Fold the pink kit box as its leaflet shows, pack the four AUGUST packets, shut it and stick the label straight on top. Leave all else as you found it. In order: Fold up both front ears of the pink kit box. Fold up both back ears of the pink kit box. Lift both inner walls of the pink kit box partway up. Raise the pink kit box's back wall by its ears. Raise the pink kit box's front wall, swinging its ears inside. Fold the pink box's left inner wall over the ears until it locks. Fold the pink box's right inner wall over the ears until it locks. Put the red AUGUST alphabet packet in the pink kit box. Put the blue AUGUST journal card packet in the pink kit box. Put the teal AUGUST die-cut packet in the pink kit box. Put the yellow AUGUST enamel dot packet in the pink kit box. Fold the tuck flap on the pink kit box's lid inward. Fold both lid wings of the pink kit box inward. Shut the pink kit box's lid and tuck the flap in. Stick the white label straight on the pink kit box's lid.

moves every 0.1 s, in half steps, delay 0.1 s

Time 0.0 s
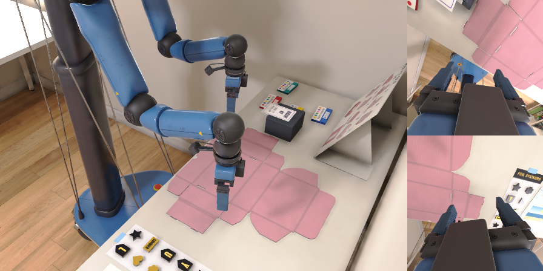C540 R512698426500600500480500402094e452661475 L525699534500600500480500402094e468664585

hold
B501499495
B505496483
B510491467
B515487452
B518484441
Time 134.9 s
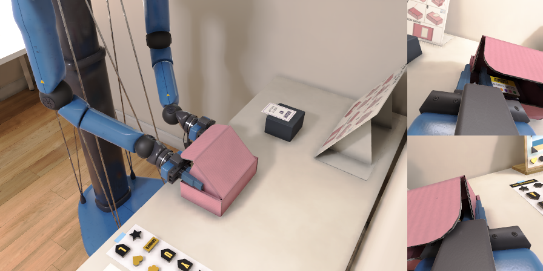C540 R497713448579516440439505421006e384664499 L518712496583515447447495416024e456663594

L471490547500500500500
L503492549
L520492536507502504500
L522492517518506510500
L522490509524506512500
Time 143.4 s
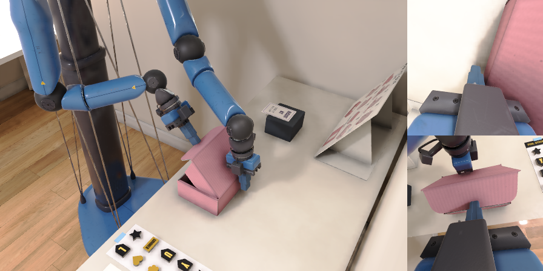C540 R493700481554574461442500419000e381663497 L531728459513599491420516557000e487642530

R513532492 L497502501496500492500
R508534494 L500506500494500492500
R506532495 L501508498491500489500
R503528499 L503508499492500487500
R503526499 L505510497492500487500
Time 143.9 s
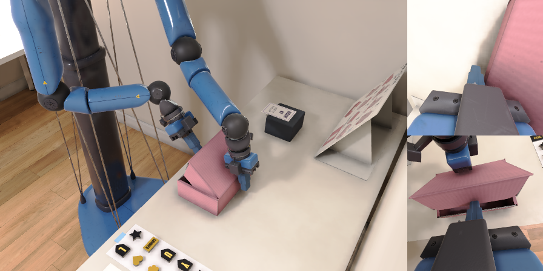C540 R495709479554574461442500419000e383663498 L531728458520597486421524556000e485646533

R501524498 L505512497492500487500
R503520499 L508512496492500487500
R502514501 L507512498493500489500
R502508501 L508510496493500489500
R500506500 L507512498493500489500
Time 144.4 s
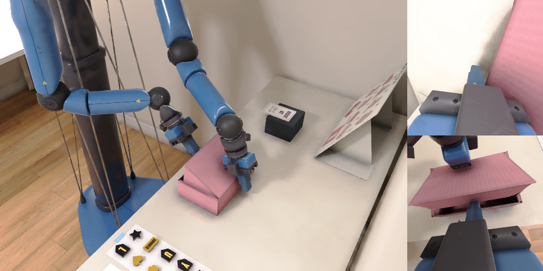C540 R494714480554574461442500419000e383663498 L533728457528594480424534555000e482649537

R499502502 L507512498493500489500
R497500503 L507510498493500489500
R492498506 L508510496493500489500
R484496512 L510510495492500487500
R474496515 L513510493490500484500
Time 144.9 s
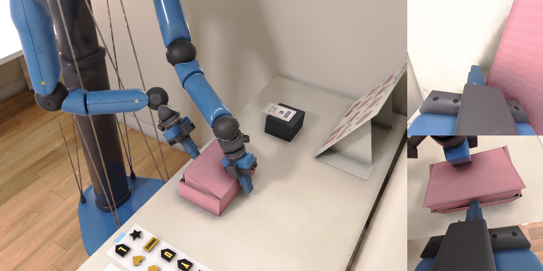C540 R492715481554574461442500419000e382663497 L534729456535590475426543552000e480650538

R457492512 L513508493490500484500
R444488505 L513506493492500487500
R442486497 L510508495
R447488488 L508510496497500495500
R470494489
